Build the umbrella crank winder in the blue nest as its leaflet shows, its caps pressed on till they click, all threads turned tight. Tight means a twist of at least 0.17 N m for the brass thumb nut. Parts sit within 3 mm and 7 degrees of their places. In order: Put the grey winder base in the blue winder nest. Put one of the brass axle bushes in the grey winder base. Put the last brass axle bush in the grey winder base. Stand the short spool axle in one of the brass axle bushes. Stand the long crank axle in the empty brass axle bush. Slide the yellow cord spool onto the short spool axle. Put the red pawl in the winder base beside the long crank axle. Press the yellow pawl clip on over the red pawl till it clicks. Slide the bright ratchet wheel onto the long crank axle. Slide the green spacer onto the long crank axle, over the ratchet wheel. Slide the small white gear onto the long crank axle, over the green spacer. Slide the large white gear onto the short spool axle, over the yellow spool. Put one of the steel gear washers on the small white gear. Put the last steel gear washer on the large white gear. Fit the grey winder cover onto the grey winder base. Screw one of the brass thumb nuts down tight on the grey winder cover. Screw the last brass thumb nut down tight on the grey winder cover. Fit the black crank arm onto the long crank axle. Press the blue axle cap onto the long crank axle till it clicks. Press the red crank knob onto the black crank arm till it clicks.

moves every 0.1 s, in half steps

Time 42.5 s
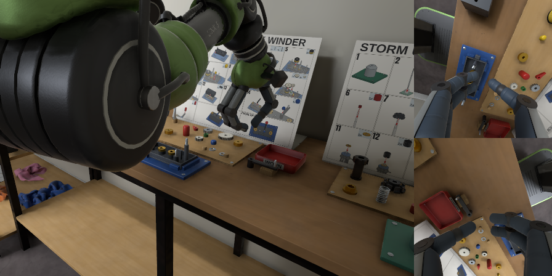C522 R522547389500600500416500446021t500480629i512518630m488519630e477510301 L474548418500600498538502592017t500518645i512483647m488484647e390510369

L478496628
L478498628502498499500
L478498628504498498500
L477498626504496500500
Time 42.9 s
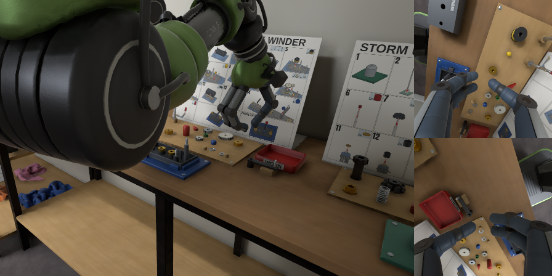C522 R522547389500600500416500446021t500480629i512518630m488519630e477510301 L470548440500600497537502593017t500518645i512483647m488484647e396510375

L478498628
R499498498 L478498628
L479500625502498499500
L481510620504496498500
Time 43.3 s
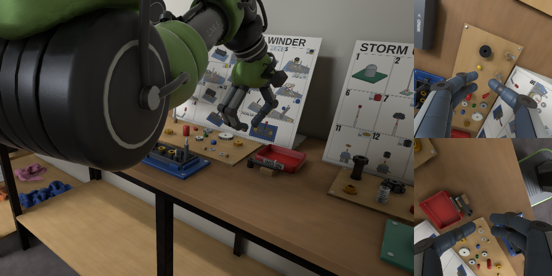C522 R522547389500600500416500446021t500480629i512518630m488519630e477510301 L467548463500600498535502594017t500518645i512483647m488484647e403508385

L481520609
L486534576
L492542541503498501500
L497534512
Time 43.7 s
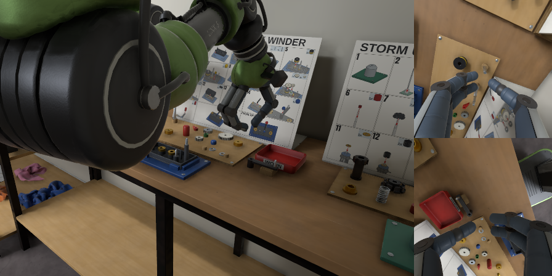C522 R522547389500600500416500446021t500480629i512518630m488519630e477510301 L464553478500600499534501594017t500518645i512483647m488484647e406505393

hold
hold
hold
L500500500m500501500
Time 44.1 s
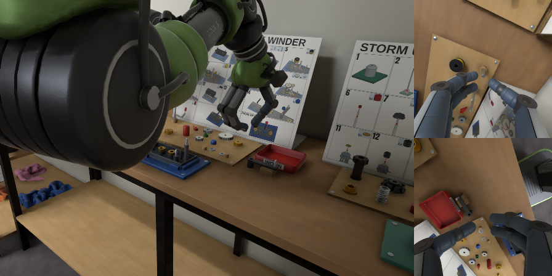C522 R522547389500600500416500446021t500480629i512518630m488519630e477510301 L464555478500600500533500594017t500518645i512483647m488484647e406505393

Lt500497499i500503499m500503499
L500502500t500498500i500502500m500501500
L500502500t500497499i500502499m500502499
L500508500t500495499i500504499m500504499
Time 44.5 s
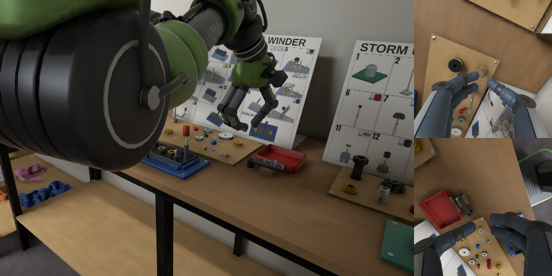C522 R522547389500600500416500446021t500480629i512518630m488519630e477510301 L464556479500600500533500594013t500515645i512485646m488486646e406505393

L500514500t500500501i500500501m500499500
L499522498i500499501m500499501
L499528498502500499500t500503501m500498501
L499530498
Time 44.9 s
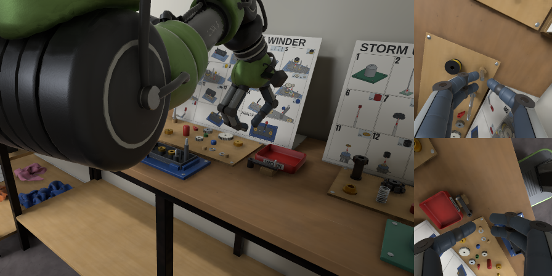C522 R522547389500600500416500446021t500480629i512518630m488519630e477510301 L464560479500600500533500594014t500516646i512485647m488485647e406505393

L499528498
L499518498
hold
hold
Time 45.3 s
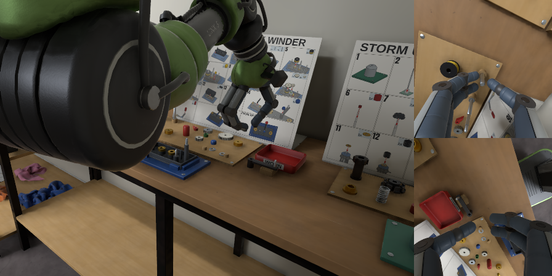C522 R522547389500600500416500446021t500480629i512518630m488519630e477510301 L464563479500600500533500594014t500516646i512485647m488485647e406505393

hold
Lt500496500i500505500m500505500
Lt500495500
Lt500495500i500506500m500506500
Lt500495500i500506500m500506500
